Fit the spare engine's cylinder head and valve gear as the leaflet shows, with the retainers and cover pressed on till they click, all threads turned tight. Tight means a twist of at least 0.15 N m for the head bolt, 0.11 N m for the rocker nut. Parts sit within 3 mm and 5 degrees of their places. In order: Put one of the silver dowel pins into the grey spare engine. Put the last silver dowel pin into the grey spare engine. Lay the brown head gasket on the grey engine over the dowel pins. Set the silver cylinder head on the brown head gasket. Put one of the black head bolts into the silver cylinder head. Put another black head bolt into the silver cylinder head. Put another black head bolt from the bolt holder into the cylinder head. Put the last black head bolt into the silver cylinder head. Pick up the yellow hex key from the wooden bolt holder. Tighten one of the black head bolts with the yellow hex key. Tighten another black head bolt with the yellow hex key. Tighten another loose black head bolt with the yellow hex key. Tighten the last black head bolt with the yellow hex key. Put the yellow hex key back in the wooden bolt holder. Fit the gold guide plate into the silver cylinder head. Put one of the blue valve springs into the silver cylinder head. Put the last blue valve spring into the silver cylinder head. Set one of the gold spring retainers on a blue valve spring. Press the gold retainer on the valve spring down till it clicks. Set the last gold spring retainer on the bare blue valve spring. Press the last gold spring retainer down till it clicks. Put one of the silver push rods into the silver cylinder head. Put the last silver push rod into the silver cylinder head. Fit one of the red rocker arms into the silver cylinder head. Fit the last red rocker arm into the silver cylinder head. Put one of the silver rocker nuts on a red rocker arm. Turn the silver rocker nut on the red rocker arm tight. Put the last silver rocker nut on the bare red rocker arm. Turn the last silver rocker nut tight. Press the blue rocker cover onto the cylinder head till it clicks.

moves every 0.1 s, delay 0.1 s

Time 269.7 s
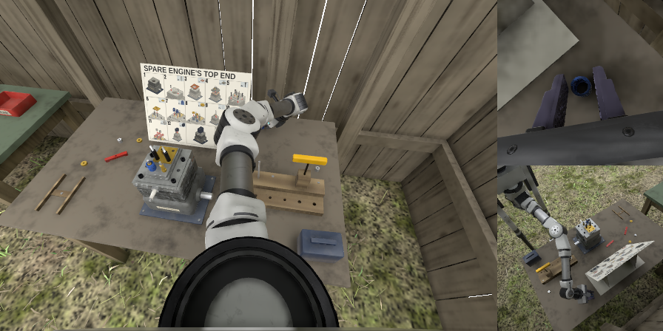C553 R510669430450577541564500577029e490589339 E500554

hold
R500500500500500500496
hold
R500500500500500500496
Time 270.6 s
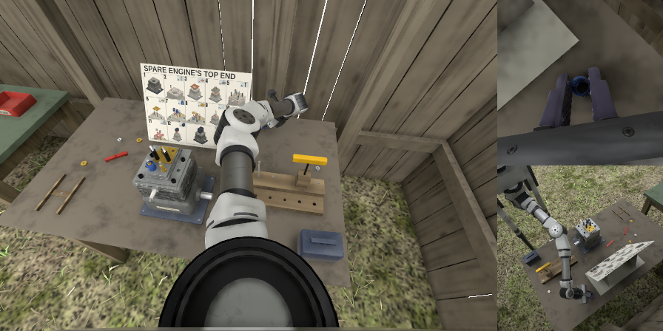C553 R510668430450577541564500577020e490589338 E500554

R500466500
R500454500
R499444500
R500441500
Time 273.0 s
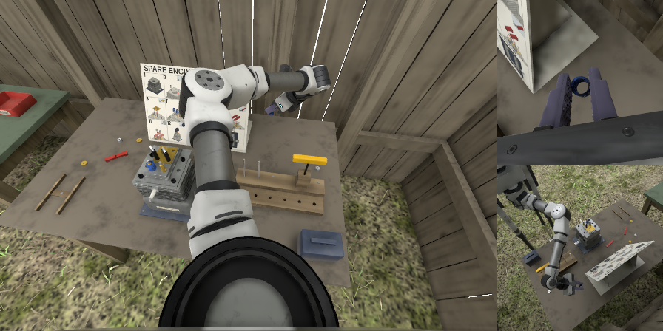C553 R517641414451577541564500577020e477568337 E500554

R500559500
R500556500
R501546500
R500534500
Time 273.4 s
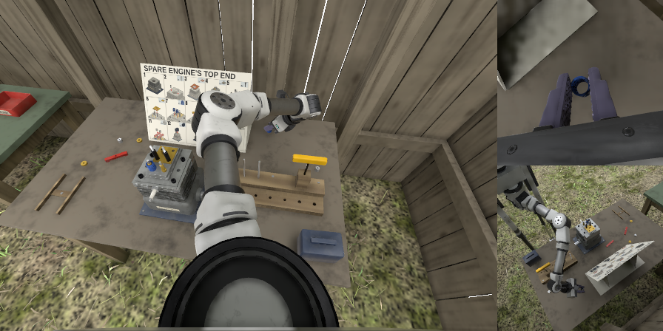C553 R517663414451577541564500577020e481581338 E500554

R500521500
R500513500
R500505500
hold
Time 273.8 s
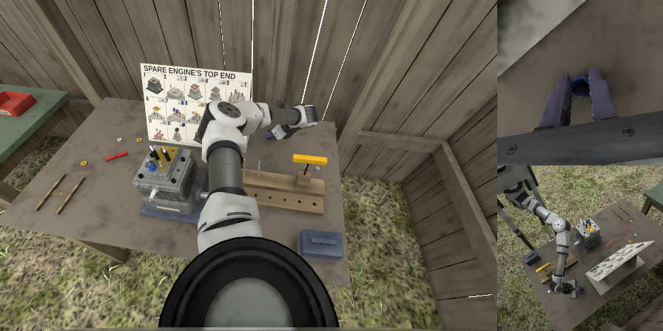C553 R517669414451577541564500577020e482584338 E500554

hold
R500500500500500500513
hold
hold
hold
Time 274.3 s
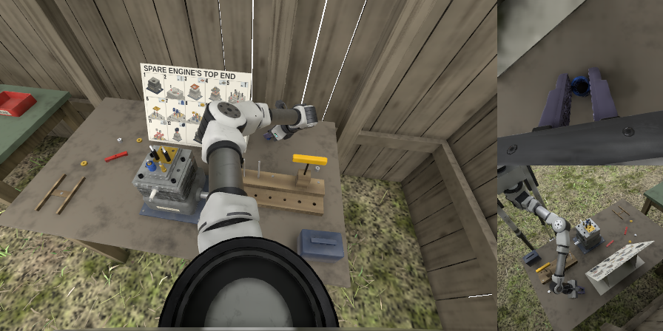C553 R517669414451577541564500577033e482584338 E500554

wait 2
R500498500
R500493500
R500485500499500499500
R500477500497500496500
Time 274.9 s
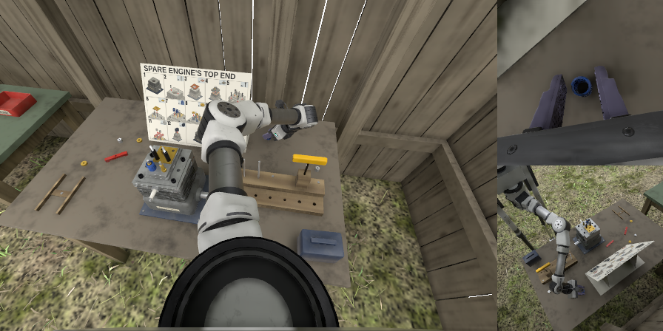C553 R517668413451577541564500577033e482584338 E500554

R500477500491500489500
R501483499483500480500
R501489499478500474500
R502492498476500471500
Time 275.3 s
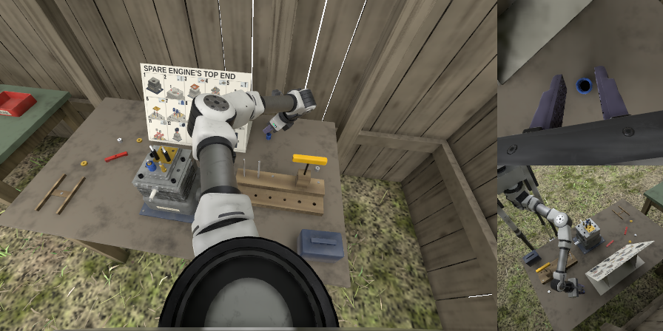C553 R517660413466590528564500577033e474580337 E500554

R502493498479500473500
R502495498484500479500
R502497499490501488500
R502499499495501495500
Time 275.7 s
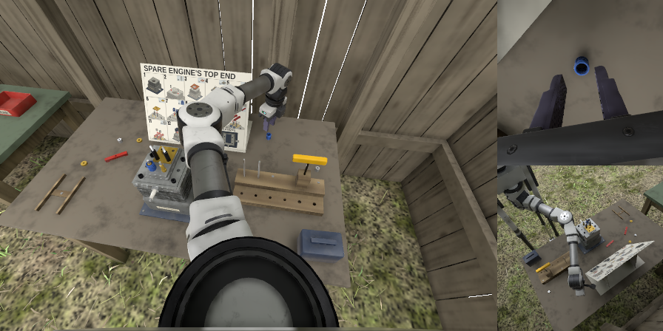C553 R518657413498600503564499577033e471584335 E500554

hold
hold
R499502500500490500503
R499505500500480500500
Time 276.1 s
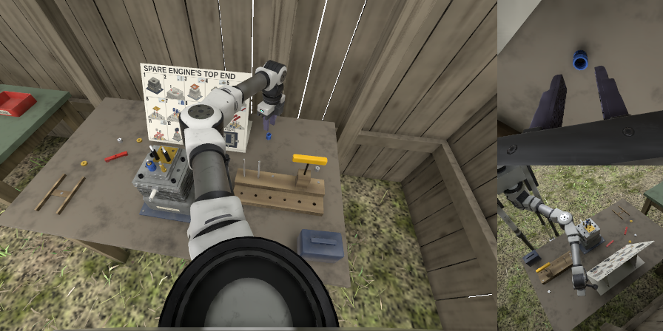C553 R518657413500600500564500577033e472584336 E500554

R500507500500474500500
R500506500500476500500
R500504500500484500500
hold
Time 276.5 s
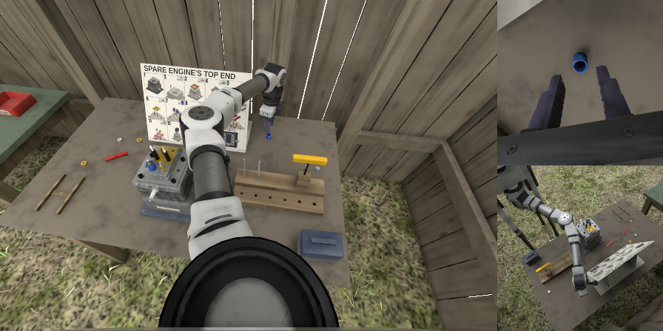C553 R518659412501600500536500593036e472585335 E500554

hold
hold
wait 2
R501505500500500501500
R501511500
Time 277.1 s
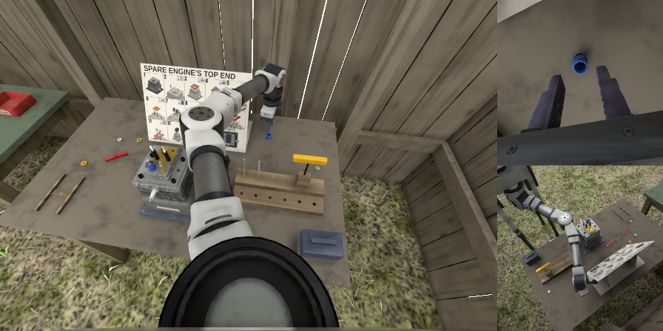C553 R518659413501600500533500594036e472585335 E500554

R501521500
R500526500
R501524499
R501516500
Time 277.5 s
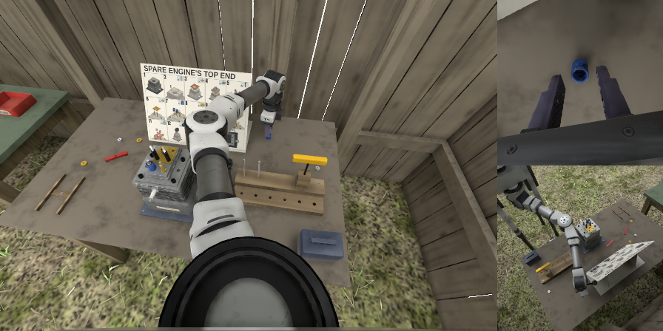C553 R518668412500600500533500594036e474590335 E500554

R500508501
R500503500
hold
R500499500500499500496
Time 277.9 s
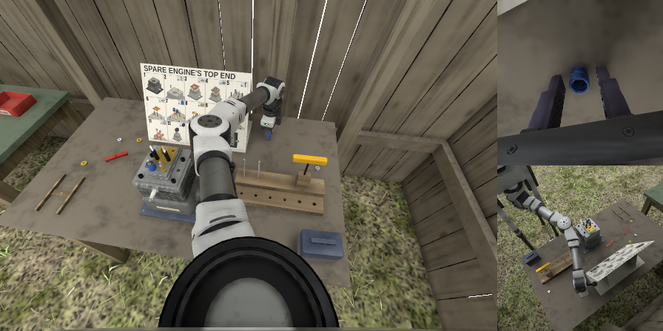C553 R518671412500600500533500594036e475591335 E500554

R500500500
hold
hold
R500500500500501500496
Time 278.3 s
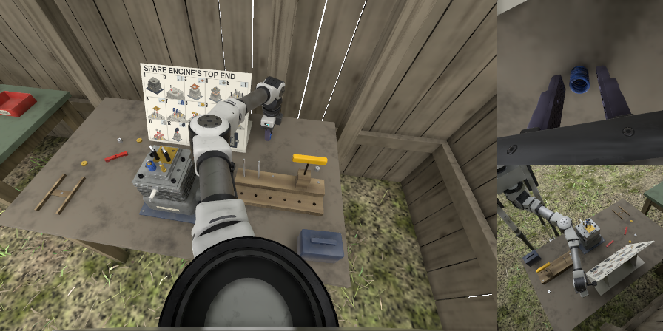C553 R518671412500600500533500595032e475591335 E500554

hold
R500500500500500500496
hold
R500500500500500500496
